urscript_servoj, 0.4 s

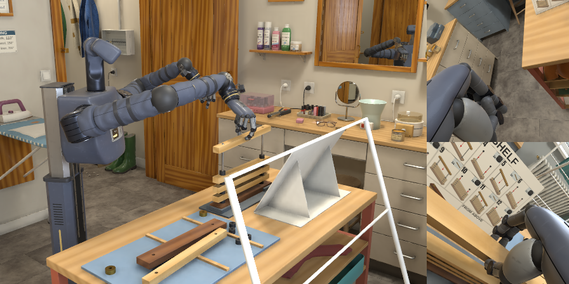R joints 109 6 -96 67 72 -99 85, 636 -39 256, -6 -10 -99, 86 -51 0, 22, tips 15 28 124, 24 65 125, 6 65 125, -10 43 56, -22 42 51. L joints 72 97 -44 119 91 -78 23, 423 430 274, 3 0 -100, -100 3 -3, 0, tips 21 -44 80, 17 -47 124, 6 -44 74, -10 -40 66, -22 -39 60. Torso joints 675. Base. Camera 760 -1720 687, -14 96 -26, 99 14 0
servoj([1.9079, 0.1064, -1.6753, 1.1738, 1.2506, -1.7306, 1.4785]) # right
rq_move(196) # right
set_thumb([0.015, 0.028, 0.124]) # right
set_index([0.024, 0.065, 0.125]) # right
set_middle([0.006, 0.065, 0.125]) # right
set_ring([-0.010, 0.043, 0.056]) # right
set_little([-0.022, 0.042, 0.051]) # right
servoj([1.2551, 1.6910, -0.7658, 2.0685, 1.5885, -1.3539, 0.4000]) # left
rq_move(255) # left
set_thumb([0.021, -0.044, 0.080]) # left
set_index([0.017, -0.047, 0.124]) # left
set_middle([0.006, -0.044, 0.074]) # left
set_ring([-0.010, -0.040, 0.066]) # left
set_little([-0.022, -0.039, 0.060]) # left
set_torso([0.675])
set_base([0.000, 0.000, 0.0000])

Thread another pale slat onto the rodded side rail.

servoj([1.9179, 0.0850, -1.6768, 1.1365, 1.2571, -1.7501, 1.4446]) # right
rq_move(236) # right
set_thumb([0.017, 0.055, 0.114]) # right
set_index([0.022, 0.051, 0.120]) # right
set_middle([0.006, 0.054, 0.120]) # right
set_ring([-0.011, 0.043, 0.056]) # right
servoj([1.2551, 1.6927, -0.7662, 2.0690, 1.5894, -1.3528, 0.3995]) # left
set_index([0.017, -0.049, 0.125]) # left
set_middle([0.006, -0.043, 0.075]) # left
set_base([0.000, 0.000, 0.0001])
